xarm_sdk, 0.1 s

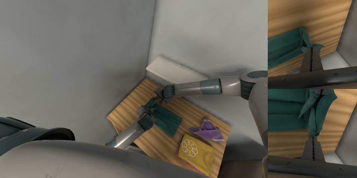R 598 -62 125, 33 18 -93, 40 86 31, 3. L 470 -1 127, 63 -1 -78, 41 86 32, 3. Base. Head 14 54. Camera 126 17 867, 56 14 -81, 25 -97 0
right.set_servo_cartesian([598.2, -62.3, 125.4, 161.3, 12.4, 150.6])
right.set_gripper_position(20)
left.set_servo_cartesian([470.2, -1.3, 127.3, 157.8, 32.8, 142.2])
left.set_gripper_position(23)
base.move(0.0, 0.0, 0.0)
head.move(14.3, 54.3)

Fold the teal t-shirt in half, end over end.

right.set_servo_cartesian([584.4, -90.8, 131.3, 159.1, 12.4, 150.2])
right.set_gripper_position(12)
left.set_servo_cartesian([457.5, -30.4, 134.4, 155.8, 32.1, 141.1])
left.set_gripper_position(13)
base.move(-0.2, -0.1, 0.0)
head.move(14.4, 54.3)
